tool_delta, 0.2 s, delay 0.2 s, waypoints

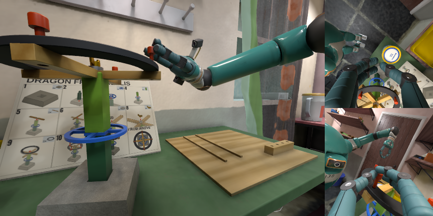R -12 -95 262, -66 -18 -73, -61 -45 66, 1, tips 0 -11 145, 12 0 143, -12 13 147. L -297 -144 22, 0 100 0, -83 0 56, 3, tips 0 11 145, 12 -9 146, -12 -9 146. Base. Head -40 6. Camera 229, 0 10 99, 100 0 0

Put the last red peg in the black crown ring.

R492495498502497496499t500507497m500485494 L500500500500500500499t500500500i500501500m500499500 B500500500 E502500
